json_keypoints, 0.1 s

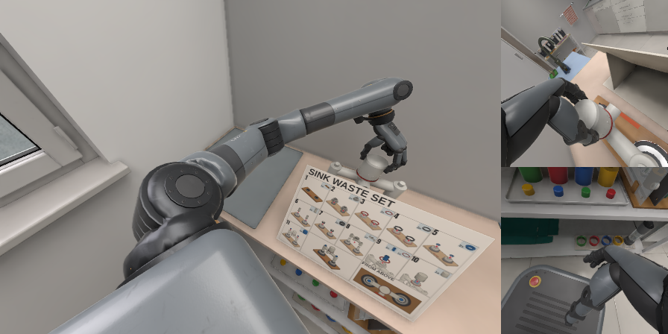R 190 -65 478, -37 37 -85, 90 -9 -43, 96, tips 17 -13 122, 29 106 123, 6 107 125, -18 107 121. L 678 144 1074, 2 1 -100, -15 99 1, 61, tips 17 -8 124, 27 -85 125, 6 -86 125, -13 -42 57. Base. Head 54 46. Camera 95 66 1466, 41 56 -72, 81 -59 0
{"right": {"points": [233.8, -109.5, 580.4, 137.4, -59.7, 503.0, 241.8, -69.9, 453.4], "thumb": [16.9, -12.7, 121.9], "index": [29.1, 106.0, 123.5], "middle": [5.6, 107.1, 124.6], "ring": [-18.0, 106.9, 121.1]}, "left": {"points": [675.6, 143.1, 1194.0, 671.5, 184.4, 1074.3, 683.6, 104.2, 1073.7], "thumb": [17.1, -8.2, 123.8], "index": [27.1, -85.2, 124.8], "middle": [5.6, -86.4, 124.6], "ring": [-13.4, -41.7, 57.3]}, "base": [0.0, 0.0, 0.000], "head": [0.943, 0.800]}

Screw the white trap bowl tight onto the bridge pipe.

{"right": {"points": [234.5, -109.6, 580.1, 137.9, -59.7, 502.9, 242.2, -69.9, 453.1], "thumb": [16.8, -12.7, 121.9], "index": [29.1, 105.9, 123.5], "middle": [5.6, 107.0, 124.6], "ring": [-18.0, 106.8, 121.1]}, "left": {"points": [677.9, 143.2, 1189.9, 684.9, 175.9, 1070.1, 672.4, 111.3, 1069.7], "thumb": [17.9, -25.0, 122.9], "index": [26.6, -77.6, 124.7], "middle": [5.6, -79.2, 123.8], "ring": [-13.4, -42.6, 56.3]}, "head": [0.940, 0.799]}
